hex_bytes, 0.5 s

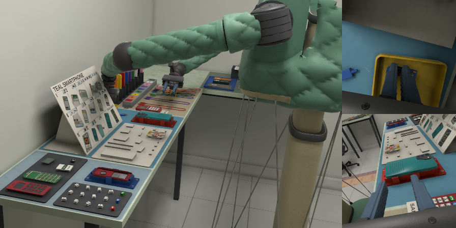R 28 604 2067, -21 33 -92, -97 0 23, 40. L -285 701 1974, -5 97 -22, -98 0 21, 8. Base. Camera 723, 2 33 94, 100 -7 0

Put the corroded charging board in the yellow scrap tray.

8047FE803800800800A2E804800810803807802D46800800800
